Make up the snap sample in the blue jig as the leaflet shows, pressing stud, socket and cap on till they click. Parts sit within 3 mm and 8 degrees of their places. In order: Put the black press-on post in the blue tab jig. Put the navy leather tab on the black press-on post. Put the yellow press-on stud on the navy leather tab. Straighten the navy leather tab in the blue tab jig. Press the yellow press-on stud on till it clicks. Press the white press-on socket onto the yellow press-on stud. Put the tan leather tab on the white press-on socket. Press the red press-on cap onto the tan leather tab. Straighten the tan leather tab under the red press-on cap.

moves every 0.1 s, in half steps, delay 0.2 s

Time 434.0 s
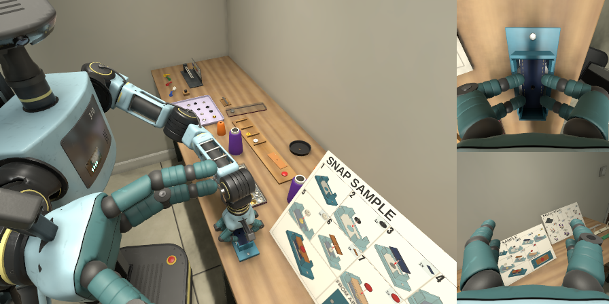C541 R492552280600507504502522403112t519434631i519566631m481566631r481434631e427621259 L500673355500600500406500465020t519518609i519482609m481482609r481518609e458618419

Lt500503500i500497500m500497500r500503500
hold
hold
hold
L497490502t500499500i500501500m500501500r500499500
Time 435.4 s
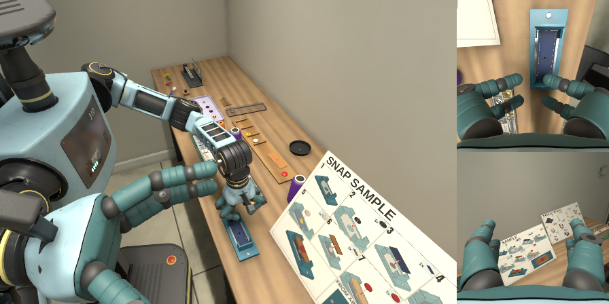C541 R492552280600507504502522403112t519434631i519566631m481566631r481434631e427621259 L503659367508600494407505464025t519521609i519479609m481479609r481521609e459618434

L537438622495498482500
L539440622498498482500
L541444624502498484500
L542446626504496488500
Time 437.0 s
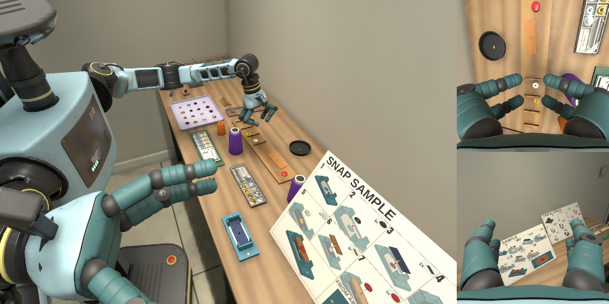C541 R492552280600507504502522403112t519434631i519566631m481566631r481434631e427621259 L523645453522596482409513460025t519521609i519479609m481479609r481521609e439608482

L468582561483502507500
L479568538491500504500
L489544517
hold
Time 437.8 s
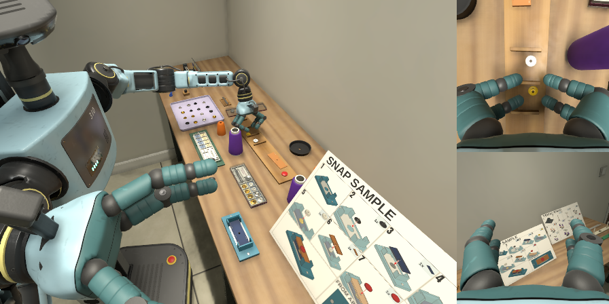C541 R492552280600507504502522403112t519434631i519566631m481566631r481434631e427621259 L516666470514593467408500460025t519521609i519479609m481479609r481521609e431612486

hold
L499498498
hold
hold
L499498498
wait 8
L497512499t500495500i500505500m500505500r500495500
L497526499500502500500
L497532499t500495500i500505500m500505500r500495500
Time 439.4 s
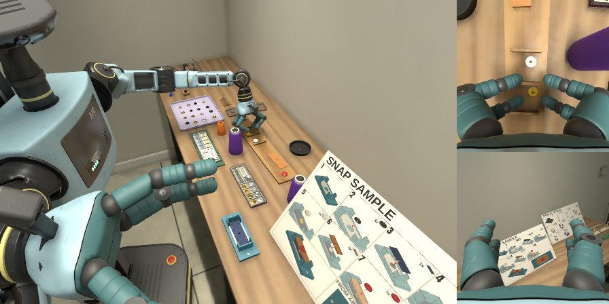C541 R492552280600507504502522403112t519434631i519566631m481566631r481434631e427621259 L516666469514593467408500460025t519521609i519479609m481479609r481521609e431612486

L497528499t500499500i500501500m500501500r500499500
L497518499t500498499i500504498m500504498r500496498
Li500502499m500501499r500499499
Lt500498499i500504498m500504498r500496498
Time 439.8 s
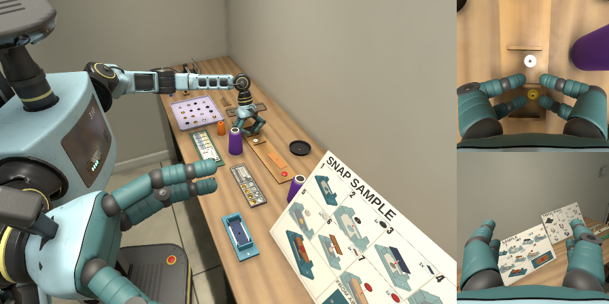C541 R492552280600507504502522403112t519434631i519566631m481566631r481434631e427621259 L516670469514593467408500461016t519516609i519484609m481484609r481516609e432614485

Lt500501501i500499501m500499501r500501501
Lt500499500i500501500m500502500r500498500
Lt500500501i500499501m500499501r500501501
Lt500496501i500504501m500504501r500496501
Lt500496501m500504501r500496501
Lt500495500i500504501
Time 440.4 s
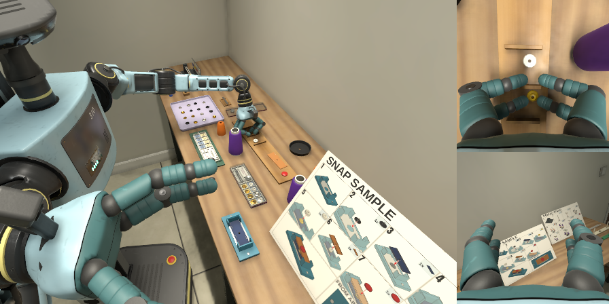C541 R492552280600507504502522403112t519434631i519566631m481566631r481434631e427621259 L516672469514593467408500461012t519514608i519486608m481486608r481514608e432614485

Lt500495500i500505500m500505500r500495500
Lt500495500i500505500m500505500r500495500
Lt500495500i500505500m500505500r500495500
L497496499t500500499i500501499m500501499r500499499
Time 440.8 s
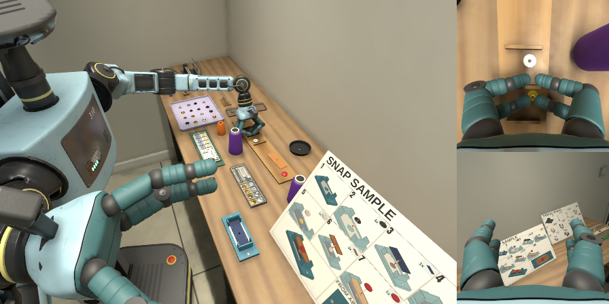C541 R492552280600507504502522403112t519434631i519566631m481566631r481434631e427621259 L516672469514593467408500461003t519509609i519490609m481490609r481510609e432614485

L499490498t500499498i500502497m500503497r500497497
L499482498t500500498i500501497m500502497r500498497
L499472498t500499499i500502498m500503497r500497497
L497474499i500501499m500502498r500498498
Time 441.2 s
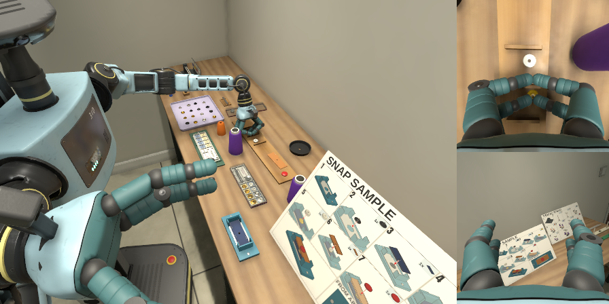C541 R492552280600507504502522403112t519434631i519566631m481566631r481434631e427621259 L516671469514593467408500461000t519507609i519493609m481492610r481508610e432614485

Li500501500
hold
L498498501
hold
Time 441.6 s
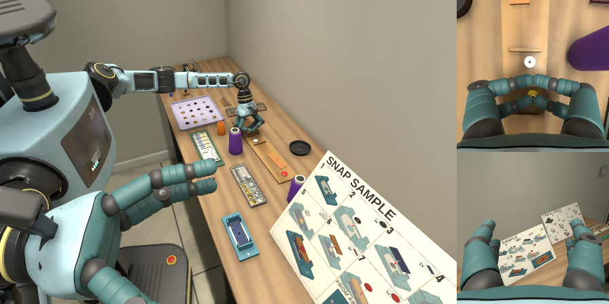C541 R492552280600507503502522403112t519434631i519566631m481566631r481434631e427621259 L516667469514593467408500461000t519507608i519493608m481491609r481508609e431613485

hold
L510482493503498498500
L526464485508494495500
L553452472519488490500
L575446458526484485500
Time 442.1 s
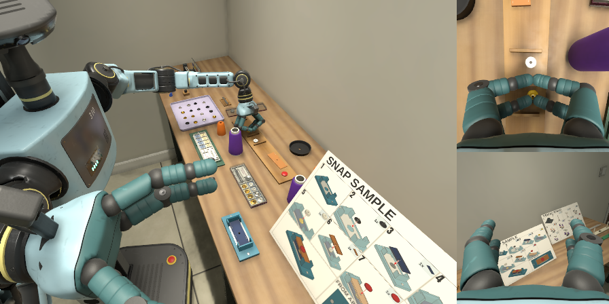C541 R492552280600507503502522403112t519434631i519566631m481566631r481434631e427621259 L517666469515594468408501460000t519507608i519493608m481491609r481508609e432613485

L584444438531480482500
L579442420530478480500e558494453
L560444401525476479500e550500453
L540448385518478481500
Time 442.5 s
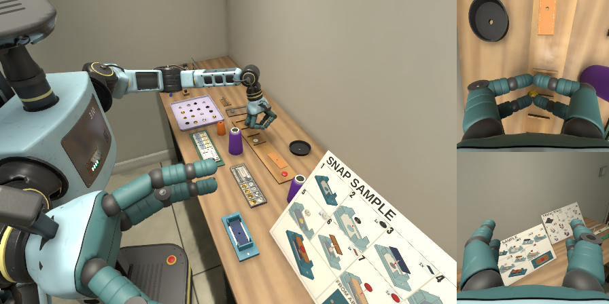C541 R492552280600507503502522403112t519434631i519566631m481566631r481434631e427621259 L529657462524596484413514453000t519507608i519493608m481491609r481508609e439610481

L517456376511480483500
L500464373504484488500
L486472373496486493500
L476480372491488497500
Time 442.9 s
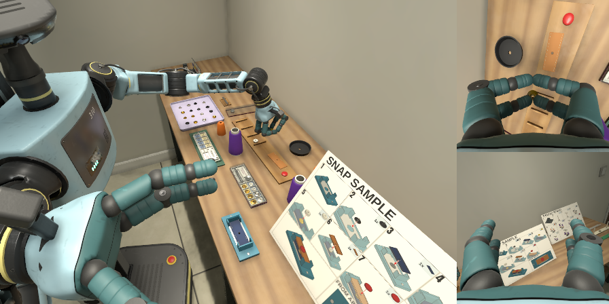C541 R492552280600507503502522403112t519434631i519566631m481566631r481434631e427621259 L536650445534594497421527445000t519507608i519493608m481491609r481508609e447610474

L467486373487490499500
L460492373485490503500e520522454
L455498376483492504500e518526450
L453504378483492507500
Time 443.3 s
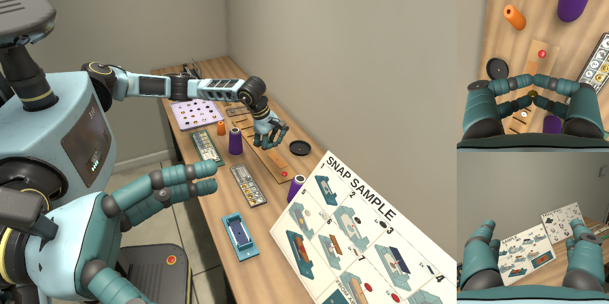C541 R492552280600507503502522403112t519434631i519566631m481566631r481434631e427621259 L533646420537593496427527437000t519507608i519493608m481491609r481508609e451612467

L450510380481494508500
L447514379482494509500
L447518382482494509500
L447524382485494510500
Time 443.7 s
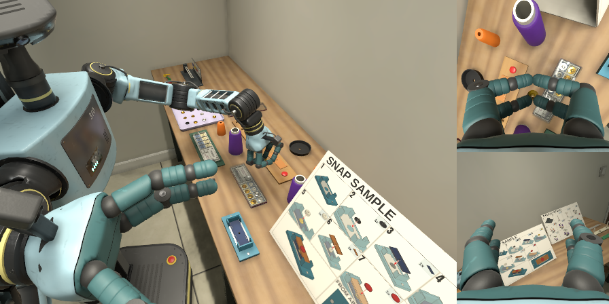C541 R492552280600507503502522403112t519434631i519566631m481566631r481434631e427621259 L525647399534593489429518432000t519507608i519493608m481491609r481508609e454616458

L445530383485494510500e505528435
L446534385487494509500e500530431
L447540386489494509500e498528427
L449544390491492508500e495524427
